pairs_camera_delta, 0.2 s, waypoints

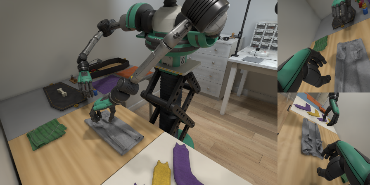R -281 8 938, 10 94 32, 28 28 -92, 35, tips 15 22 124, 21 72 126, 4 72 126, -12 73 122, -28 74 110. L -150 113 708, -8 85 53, 95 22 -20, 34, tips 15 -22 125, 21 -72 126, 4 -72 126, -12 -72 122, -28 -75 109. Base. Camera 1330, -5 -87 -50

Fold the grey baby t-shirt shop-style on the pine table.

R: position x=+5 y=+4 z=-1 rotation rx=+0.5 ry=-4.3 rz=-1.7 grip=+1 thumb thumb_x=+0 thumb_y=+0 thumb_z=+0 index index_x=+0 index_y=+0 index_z=+0 middle middle_x=+0 middle_y=+0 middle_z=+0 ring ring_x=+0 ring_y=+0 ring_z=+0 little little_x=+0 little_y=+0 little_z=+0 | L: position x=-29 y=-6 z=+21 rotation rx=-0.9 ry=+3.5 rz=+0.0 grip=+1 thumb thumb_x=+0 thumb_y=+0 thumb_z=+0 index index_x=+0 index_y=+0 index_z=+0 middle middle_x=+0 middle_y=+0 middle_z=+0 ring ring_x=+0 ring_y=+0 ring_z=+0 little little_x=+0 little_y=+0 little_z=+0 | base forward=+0 left=+0 turn_left=+0.0
